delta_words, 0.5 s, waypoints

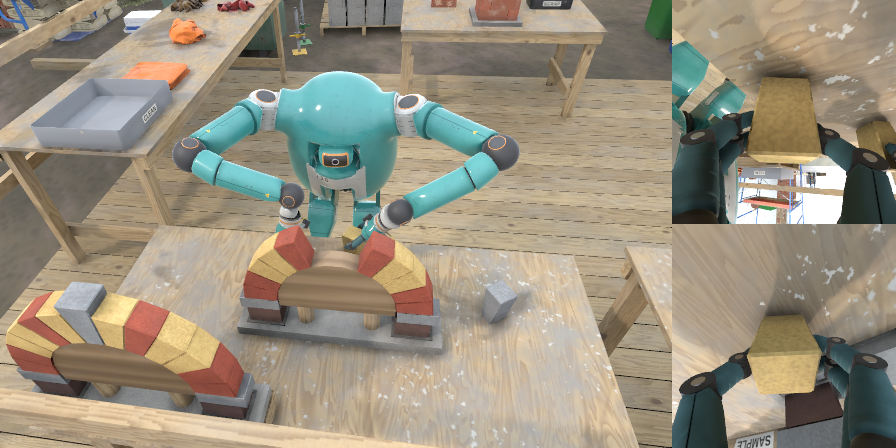R -181 967 875, -13 97 -20, 82 0 -57, 51, tips 0 -34 145, 12 34 146, -12 34 146. L 21 969 978, -53 77 35, -54 0 -84, 51, tips 0 34 145, 12 -34 146, -12 -33 146. Base. Camera 1795, -3 68 74, 100 4 0

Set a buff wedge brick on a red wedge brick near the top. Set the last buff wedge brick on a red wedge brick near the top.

R right 1 up 43 near 1 tipaway 0 close 15t500531489i500475494m500475494 L left 1 up 50 near 2 tipaway 0 close 15t500468489i500525494m500525494 B500500500
